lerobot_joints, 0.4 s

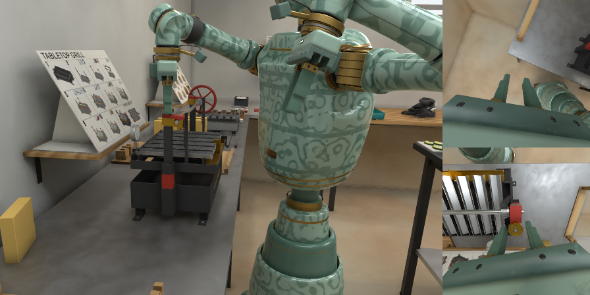R joints 116 0 -101 67 -101 106 -131, 505 40 331, 1 0 -100, 30 95 0, 38. L joints 101 89 -65 120 134 -119 -129, 400 431 391, 37 0 -93, -32 -94 -13, 28. Torso joints 342. Base. Camera 769 944 484, -41 -87 -27, -91 41 3
{"right_j1.pos": 116.3, "right_j2.pos": -0.4, "right_j3.pos": -101.4, "right_j4.pos": 67.2, "right_j5.pos": -101.4, "right_j6.pos": 105.7, "right_j7.pos": -130.8, "right_grip.pos": 35, "left_j1.pos": 100.8, "left_j2.pos": 88.8, "left_j3.pos": -65.0, "left_j4.pos": 119.7, "left_j5.pos": 133.7, "left_j6.pos": -119.0, "left_j7.pos": -129.1, "left_grip.pos": 25, "t1.pos": 341.9, "forward.pos": 0.0, "left.pos": 0.0, "turn_left.pos": 0.0}

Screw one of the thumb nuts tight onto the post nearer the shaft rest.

{"right_j1.pos": 116.3, "right_j2.pos": -0.2, "right_j3.pos": -101.3, "right_j4.pos": 67.5, "right_j5.pos": -101.2, "right_j6.pos": 105.5, "right_j7.pos": -133.1, "right_grip.pos": 35, "left_j1.pos": 100.8, "left_j2.pos": 88.9, "left_j3.pos": -65.0, "left_j4.pos": 119.7, "left_j5.pos": 133.6, "left_j6.pos": -119.0, "left_j7.pos": -129.1, "left_grip.pos": 25, "t1.pos": 341.9, "forward.pos": 0.1, "left.pos": 0.0, "turn_left.pos": 0.0}
